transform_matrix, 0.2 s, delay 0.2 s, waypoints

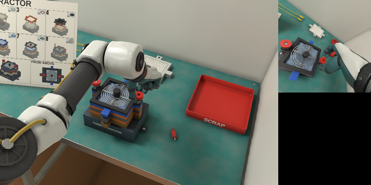R 451 -522 150, 0 0 -100, 99 -12 0, 35, tips 15 22 124, 24 72 125, 6 71 125, -10 41 63, -22 39 57. Base. Camera -126 -735 733, 68 25 -69, 39 -92 6
matrix: 0.119 0.993 0.001 0.451 0.993 -0.119 0.002 -0.522 0.002 0.001 -1.000 0.150; gripper: 0.035; thumb: 0.015 0.022 0.124; index: 0.024 0.072 0.125; middle: 0.006 0.071 0.125; ring: -0.010 0.041 0.063; little: -0.022 0.039 0.057
base: 0.000 0.000 0.000

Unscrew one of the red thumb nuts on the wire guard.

matrix: 0.799 0.601 0.001 0.450 0.601 -0.799 0.006 -0.522 0.004 -0.004 -1.000 0.149; gripper: 0.034; middle: 0.006 0.072 0.125; ring: -0.010 0.041 0.065; little: -0.022 0.039 0.058
base: 0.000 0.001 0.000
